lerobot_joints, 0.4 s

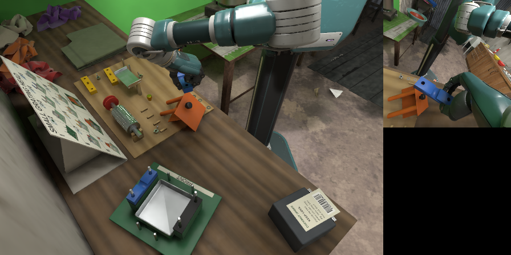R joints 114 5 97 111 46 102 -37, 223 -417 1023, -5 -1 -100, -29 96 1, 23, tips 15 28 124, 24 66 125, 7 66 125, -10 43 56, -22 42 51. Torso joints 667. Base. Camera 837 -439 1556, -64 4 -77, 8 100 -2
{"j1.pos": 113.7, "j2.pos": 4.6, "j3.pos": 97.0, "j4.pos": 111.1, "j5.pos": 45.8, "j6.pos": 102.2, "j7.pos": -36.6, "grip.pos": 24, "thumb_x.pos": 15.2, "thumb_y.pos": 27.7, "thumb_z.pos": 124.2, "index_x.pos": 24.3, "index_y.pos": 65.5, "index_z.pos": 125.2, "middle_x.pos": 6.7, "middle_y.pos": 65.6, "middle_z.pos": 124.6, "ring_x.pos": -9.7, "ring_y.pos": 43.1, "ring_z.pos": 55.7, "little_x.pos": -21.9, "little_y.pos": 41.7, "little_z.pos": 50.8, "t1.pos": 667.0, "forward.pos": 0.0, "left.pos": 0.0, "turn_left.pos": 0.0}

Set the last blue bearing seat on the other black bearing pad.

{"j1.pos": 125.8, "j2.pos": 6.5, "j3.pos": 114.4, "j4.pos": 98.0, "j5.pos": 54.7, "j6.pos": 99.2, "j7.pos": 6.7, "grip.pos": 8, "thumb_x.pos": 17.0, "thumb_y.pos": 46.0, "thumb_z.pos": 118.6, "index_x.pos": 22.8, "index_y.pos": 55.8, "index_z.pos": 122.2, "middle_x.pos": 6.2, "middle_y.pos": 57.9, "middle_z.pos": 121.9, "ring_x.pos": -9.9, "ring_y.pos": 42.5, "ring_z.pos": 55.9, "little_x.pos": -21.4, "little_y.pos": 41.3, "little_z.pos": 51.2, "t1.pos": 666.9, "forward.pos": 0.0, "left.pos": -0.1, "turn_left.pos": 0.0}
